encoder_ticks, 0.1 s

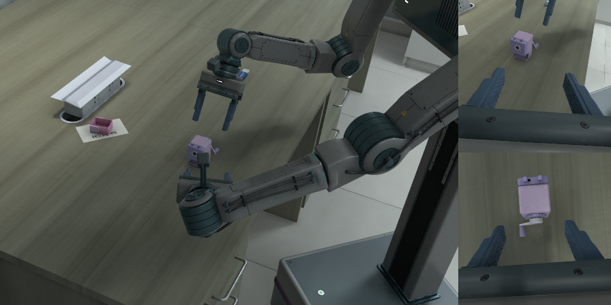R joints 3 11 104 32 -84 -40, 539 -235 105, 36 35 -86, 70 -71 0, 74. L joints 47 -4 27 61 -104 67, 643 15 146, -40 -85 -34, -91 43 0, 74. Torso joints 851. Camera 1055 957 1013, -35 -71 -61, -93 37 10
2083,2179,3232,2407,1097,1592,74,2584,2005,2355,2746,865,2812,74,851

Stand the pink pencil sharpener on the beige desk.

2086,2174,3223,2403,1102,1588,74,2583,2006,2357,2747,865,2813,74,851
